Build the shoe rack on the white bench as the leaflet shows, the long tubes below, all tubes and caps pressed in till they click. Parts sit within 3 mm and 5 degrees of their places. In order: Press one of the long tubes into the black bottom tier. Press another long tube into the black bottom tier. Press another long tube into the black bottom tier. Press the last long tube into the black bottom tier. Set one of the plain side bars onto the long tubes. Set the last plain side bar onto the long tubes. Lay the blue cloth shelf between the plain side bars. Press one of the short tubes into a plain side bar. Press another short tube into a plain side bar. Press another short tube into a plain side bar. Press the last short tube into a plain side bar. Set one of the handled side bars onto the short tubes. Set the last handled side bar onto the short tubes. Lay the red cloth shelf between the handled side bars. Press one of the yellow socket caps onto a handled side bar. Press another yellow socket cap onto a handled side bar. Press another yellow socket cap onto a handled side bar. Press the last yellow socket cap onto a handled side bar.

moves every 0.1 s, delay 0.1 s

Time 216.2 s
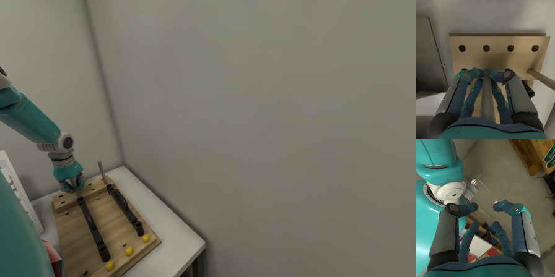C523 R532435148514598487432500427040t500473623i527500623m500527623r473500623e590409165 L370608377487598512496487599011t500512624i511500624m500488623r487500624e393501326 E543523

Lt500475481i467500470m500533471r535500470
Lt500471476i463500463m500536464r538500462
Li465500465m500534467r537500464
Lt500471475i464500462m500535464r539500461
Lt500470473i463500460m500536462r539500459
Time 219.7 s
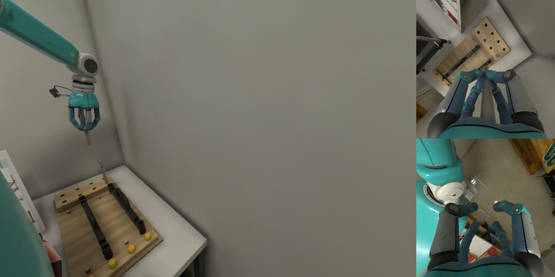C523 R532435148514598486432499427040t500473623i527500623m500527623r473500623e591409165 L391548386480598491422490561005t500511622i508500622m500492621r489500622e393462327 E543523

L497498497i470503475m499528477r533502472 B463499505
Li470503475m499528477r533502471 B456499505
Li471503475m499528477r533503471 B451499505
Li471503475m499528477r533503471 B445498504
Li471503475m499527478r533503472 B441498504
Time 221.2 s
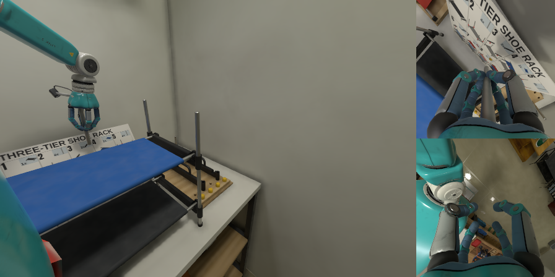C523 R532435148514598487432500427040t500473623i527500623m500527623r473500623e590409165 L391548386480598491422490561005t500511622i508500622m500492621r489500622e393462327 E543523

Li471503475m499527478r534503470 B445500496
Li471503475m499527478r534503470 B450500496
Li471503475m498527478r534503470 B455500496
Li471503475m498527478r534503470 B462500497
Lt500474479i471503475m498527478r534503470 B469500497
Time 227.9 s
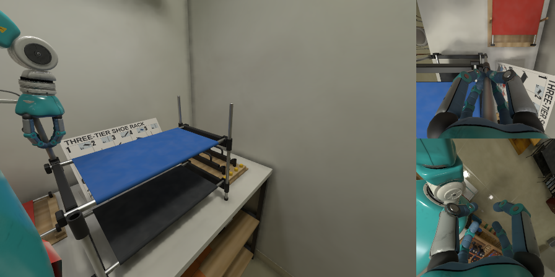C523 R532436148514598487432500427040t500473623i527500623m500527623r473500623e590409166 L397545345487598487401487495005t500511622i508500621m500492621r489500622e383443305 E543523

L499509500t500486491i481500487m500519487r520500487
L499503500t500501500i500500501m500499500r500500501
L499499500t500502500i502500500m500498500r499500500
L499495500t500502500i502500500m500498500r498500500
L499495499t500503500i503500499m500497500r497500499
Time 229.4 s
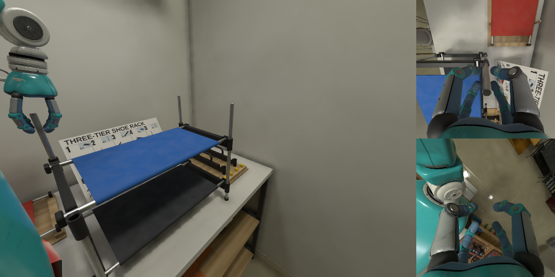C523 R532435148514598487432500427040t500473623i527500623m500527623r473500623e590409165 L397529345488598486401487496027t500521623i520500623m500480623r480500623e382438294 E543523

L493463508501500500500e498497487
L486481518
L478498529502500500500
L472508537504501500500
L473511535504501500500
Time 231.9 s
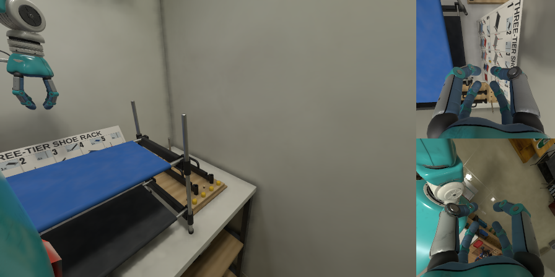C523 R532435148514598487432500427040t500473623i527500623m500527623r473500623e590409165 L382523364488599493401488495027t500521623i520500623m500480623r480500623e383442302 E543523

B571499499
B571499499
B571499499
B572499500
B570499501
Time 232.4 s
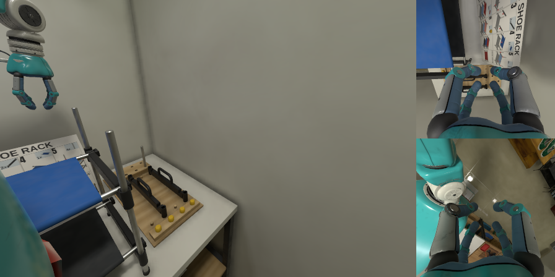C523 R532435148514598487432500427040t500473623i527500623m500527623r473500623e588409162 L382523364488599493401488495027t500521623i520500623m500480623r480500623e380442299 E543523

B568499501
B565499502
B562499502
B559500502
B554500502
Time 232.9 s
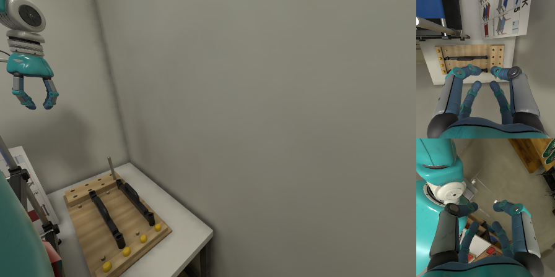C523 R532435148514598487432500427040t500473623i527500623m500527623r473500623e588409163 L382523364488599493401487495027t500521623i520500623m500480623r480500623e380442299 E543523

B549500502
B543500502
B538500502
B532500502
B525500502
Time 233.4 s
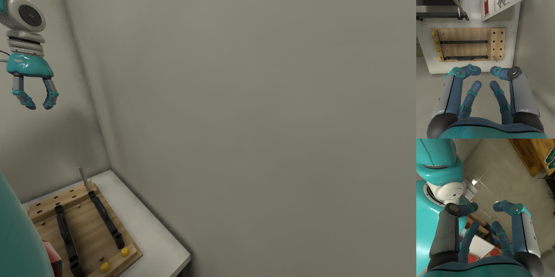C523 R532435148514598487432500427040t500473623i527500623m500527623r473500623e589409164 L382523364488599493401487495027t500521623i520500623m500480623r480500623e381442300 E543523

B518500502
B511500502
hold
hold
hold
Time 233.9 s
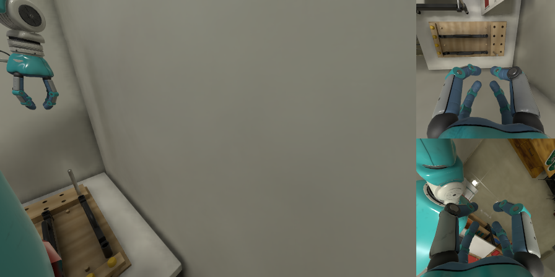C523 R532435148514598487432500427040t500473623i527500623m500527623r473500623e590409165 L382523364488599493401487495027t500521623i520500623m500480623r480500623e382442302 E543523

hold
hold
hold
hold
hold
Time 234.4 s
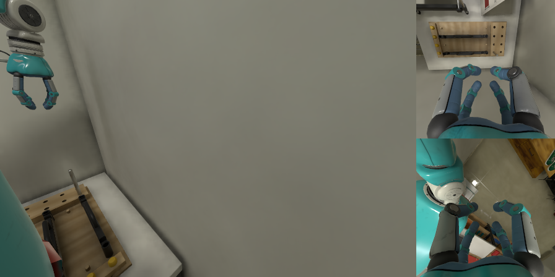C523 R532435148514598487432500427040t500473623i527500623m500527623r473500623e590409165 L382523364488599493401487495027t500521623i520500623m500480623r480500623e382442302 E543523

hold
hold
L500510502501500500500
L499522505502500500500
L497535507503500500500
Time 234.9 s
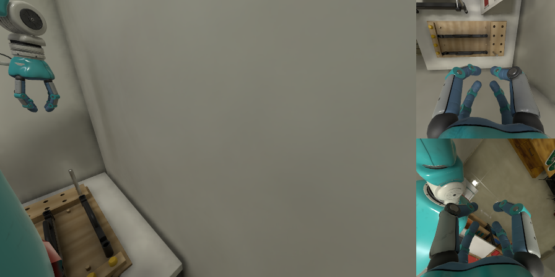C523 R532435148514598487432500427040t500473623i527500623m500527623r473500623e590409165 L382527365488599494401488495027t500521623i520500623m500480623r480500623e383442302 E543523

L495544510504500500500
L493548511505500500500
L492547511505501500500
L489546510505501500500
L486546510505500501500
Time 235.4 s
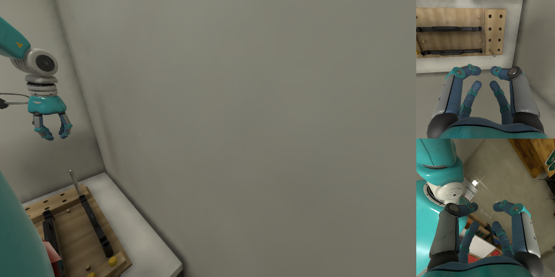C523 R532435148514598487432500427040t500473623i527500623m500527623r473500623e590409165 L378551371488599502401488495027t500521623i520500623m500480623r480500623e385450313 E543523

L484546510505500501500
L484545509505500500500
L488540507504500500500
L491534504503500500500
L495525502502500500500
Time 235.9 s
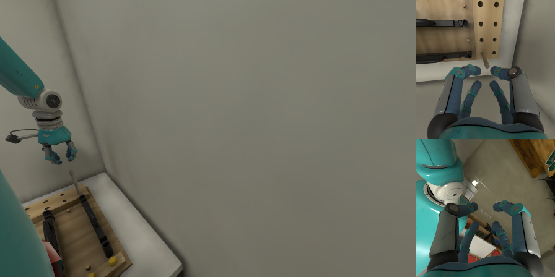C523 R532435148514598487432500427040t500473623i527500623m500527623r473500623e590409165 L371576376487599510401488494027t500521623i520500623m500480623r480500623e390466325 E543523

L498516500
L500508500
L500502500501500501500
hold
L500499499500500500500
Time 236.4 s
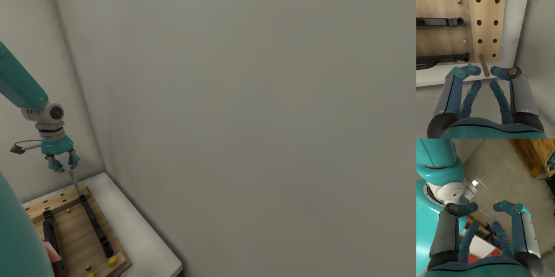C523 R532435148514598487432500427040t500473623i527500623m500527623r473500623e590409165 L370582376487598512401487494027t500521623i520500623m500480623r480500623e392473328 E543523

hold
hold
L500504504
L500510507
L499520507
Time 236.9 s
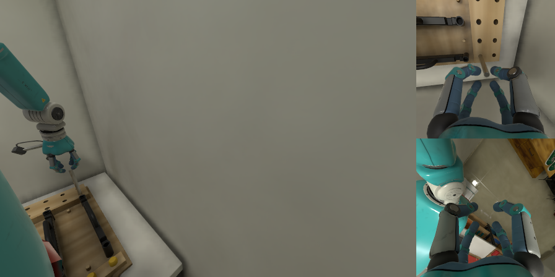C523 R532435148514598487432500427040t500473623i527500623m500527623r473500623e590409165 L370585378487598511401488494027t500521623i520500623m500480623r480500623e392476329 E543523

L499529506
L500536503
L500538501
L499533499
L499525499
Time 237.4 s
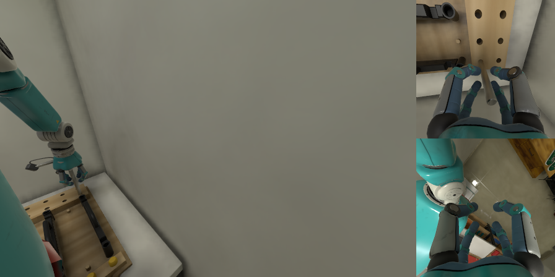C523 R532435148514598487432500427040t500473623i527500623m500527623r473500623e590409165 L370602380487599511401488494027t500521623i520500623m500480623r480500623e396492331 E543523

L500516500
L500509499
L500504499
hold
hold
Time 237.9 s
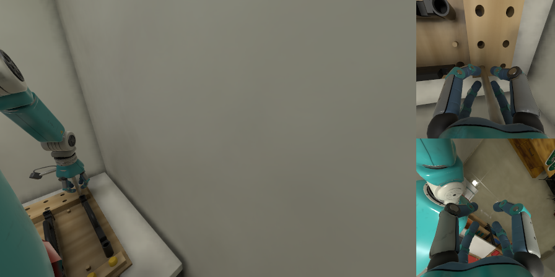C523 R532435148514598487432500427040t500473623i527500623m500527623r473500623e590409165 L370608380487598512401488494027t500521623i520500623m500480623r480500623e398502330 E543523

hold
Lt500494500i496500500m500505500r505500500
hold
Lt500494500i496500500m500505500r505500500
Lt500494500i495500500m500505500r505500500
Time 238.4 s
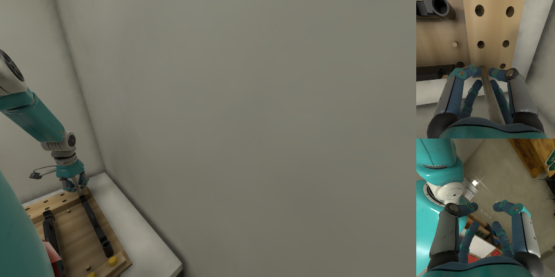C523 R532435148514598487432500427040t500473623i527500623m500527623r473500623e590409165 L370608380487598512401488494017t500515623i517500623m500484623r484500623e398502330 E543523

Lt500494500m500505500r505500500
Li495500500m500505500r505500500
Lt500499500i495500500m500505500r505500500
Lt500494497i494500497m500507497r507500497
Lt500484490i481500487m500521486r519500487
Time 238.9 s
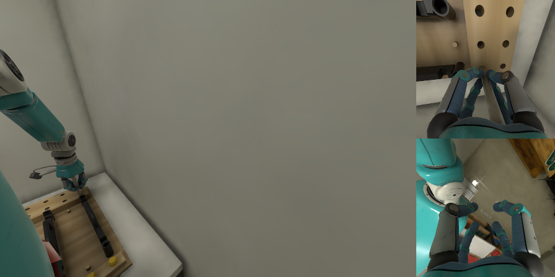C523 R532435148514598487432500427040t500473623i527500623m500527623r473500623e590409165 L370608380487598512401488494009t500511624i513500624m500488624r489500624e398502330 E543523

Lt500478485i472500479m500529478r527500479
Lt500481488i476500483m500525482r523500483
Lr522500484
L501501499m500525482
hold
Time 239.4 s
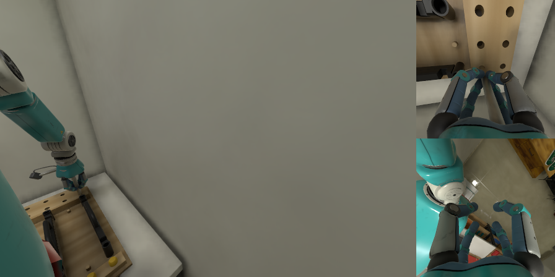C523 R532435148514598487432500427040t500473623i527500623m500527623r473500623e590409165 L370608380487598512401487494006t500509623i512500622m500489623r491500622e398502330 E543523

hold
L501495499
L501487499
L500475500500501500500t500483488i477500484r521500485
L501466500500504499500
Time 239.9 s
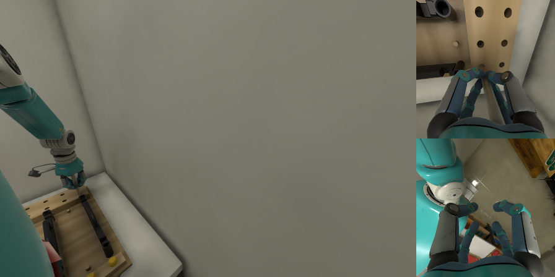C523 R532435148514598487432500427040t500473623i527500623m500527623r473500623e590409165 L370603380487598512401487494006t500509623i512500622m500489623r491500622e396495330 E543523

L502458499500510499500
L504454497499515499500
L508452495499517499500t500481487i475500482m500526480r523500483
L512454493499517499500i474500481m500527479
L515455491499517499500
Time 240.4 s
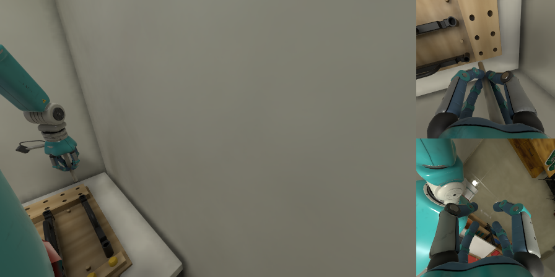C523 R532435148514598487432500427040t500473623i527500623m500527623r473500623e590409165 L373579378492599514403489520006t500509623i512500622m500489623r491500622e390470326 E543523

L517457488499517498500
L520459486499517497500r524500482
L523462485499517497500
L526464483499517497500
L528466482499517497500e493476475
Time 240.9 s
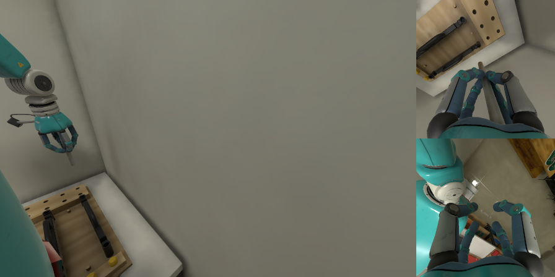C523 R532435148514598487432500427040t500473623i527500623m500527623r473500623e590409165 L384560371499599514412493548006t500509623i512500622m500489623r491500622e387454317 E543523

L529469481498517496500
L530472480498517496500
L531474479499516496500
L532475479499516495500
L533477478499517495500
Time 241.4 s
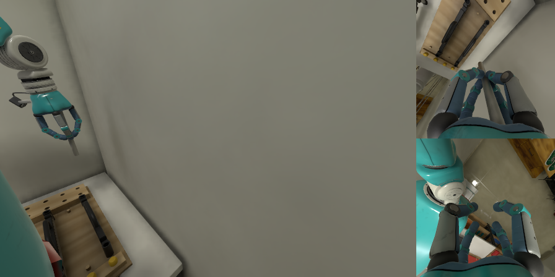C523 R532435148514598487432500427040t500473623i527500623m500527623r473500623e590409165 L400544360510599511432499573006t500509623i512500622m500489623r491500622e384441304 E543523

L534479477499517495500m501528479r523500483
L534481477499516495500
L535482477499516495500e496496485
L536484477500517495500e495499487
L535485477500516495500
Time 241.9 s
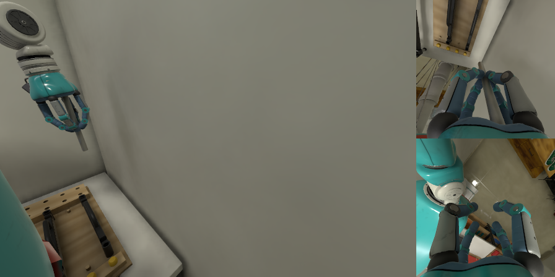C523 R532435148514598487432500427040t500473623i527500623m500527623r473500623e590409165 L422533346522597504462505592006t500509623i512500622m500489623r491500622e382436293 E543523

L530488480500513495500
L523492485500510496500
L513496492500506498500
L504498497
hold
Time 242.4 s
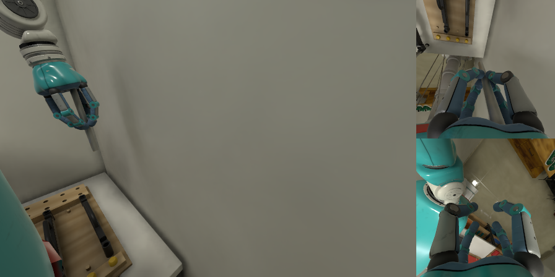C523 R532435148514598487432500427040t500473623i527500623m500527623r473500623e590409165 L432529339528596500477506597006t500509623i512500622m500489623r491500622e382436291 E543523

hold
hold
hold
L499499501
hold
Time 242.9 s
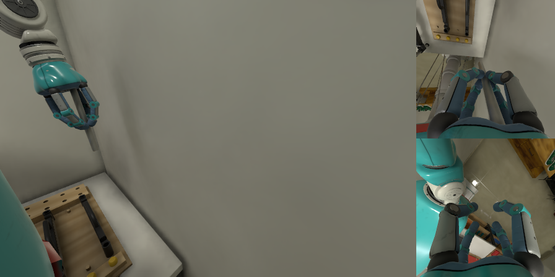C523 R532435148514598487432500427040t500473623i527500623m500527623r473500623e590409165 L432529339528596500477507597006t500509623i512500622m500489623r491500622e382436291 E543523

Lm501528478r522500484
hold
hold
B499500500
L500499500 B495500500
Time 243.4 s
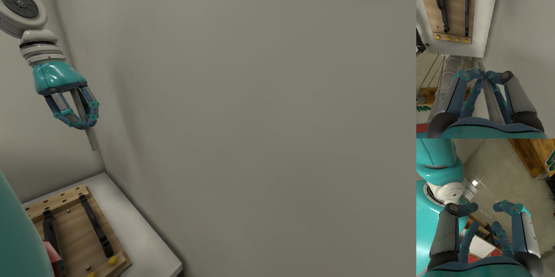C523 R532435148514598487432500427040t500473623i527500623m500527623r473500623e590409165 L432529339528596500477507597006t500509623i512500622m500489623r491500622e382436291 E543523

Lm501528478 B490500500
Lm501528478 B485500500
Li473501480m501528478 B480500501
Lm501528478 B475500501
Lm501528478 B470500502
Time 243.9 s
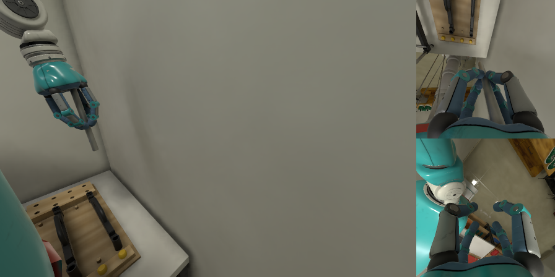C523 R532435148514598487432500427040t500473623i527500623m500527623r473500623e591409166 L432529339528596500477507597006t500509623i512500622m500489623r491500622e383436292 E543523

Lm501528478r522501484 B464500502
Lm501528478r522501484 B460500502
Lm501528478r522501484 B456499503
Li473501480m502528478r522501484 B451499503
Li473501480m502528478r522501484 B448499502
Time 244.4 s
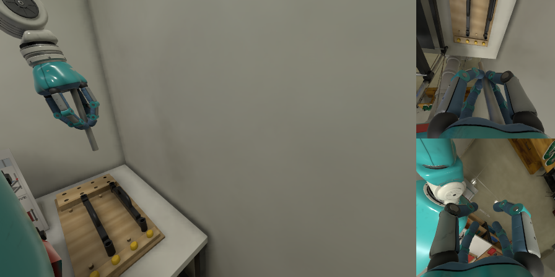C523 R532435148514598487432500427040t500473623i527500623m500527623r473500623e592409167 L432529339528596500477507597006t500509623i512500622m500489623r491500622e384436293 E543523

Li473501480m502528478r522501484 B444499502
Li473501480m502528477r522501484 B440499502
Li473501480m502528477r522501484 B437499501
Li473501480m502528477r522501484 B435499501
Li473501480m502529478r522501484 B432500501
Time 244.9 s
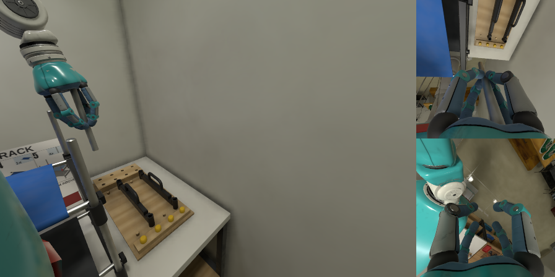C523 R532435148514598487432500427040t500473623i527500623m500527623r473500623e590409165 L432529339528596500477507597006t500509623i512500622m500489623r491500622e382436291 E543523

Lt501480487m502529478r523501484 B431500500
Li472501479m502529477r523501484 B428500500
Lt501480487m502529477r523501484 B428500501
Lm502529477r522501484 B428500501
Lt501481487i474501481m502528478r521501485 B427500501
